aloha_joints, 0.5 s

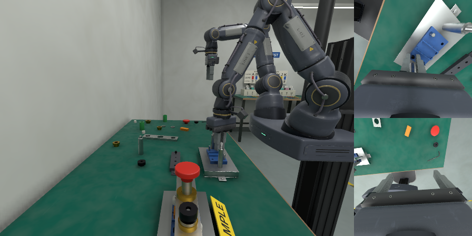R joints -2 7 12 100 -21 79 19, 391 -214 313, 0 0 -100, 0 -100 0, 110. L joints -38 46 -42 118 19 28 111, 394 168 52, 0 0 -100, 85 53 0, 14. Torso joints 508. Base. Camera 540 787 314, 3 -97 -23, -100 -4 1
[-0.671, 0.798, -0.731, 2.063, 0.332, 0.487, 1.934, 0.13, -0.038, 0.118, 0.213, 1.743, -0.371, 1.387, 0.339, 1.00, 0.508, 0.000, 0.000, 0.000]

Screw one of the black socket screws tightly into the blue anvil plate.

[-0.769, 0.870, -0.868, 2.064, 0.567, 0.538, 2.429, 0.13, -0.038, 0.118, 0.213, 1.742, -0.370, 1.389, 0.339, 1.00, 0.507, 0.000, 0.000, 0.000]
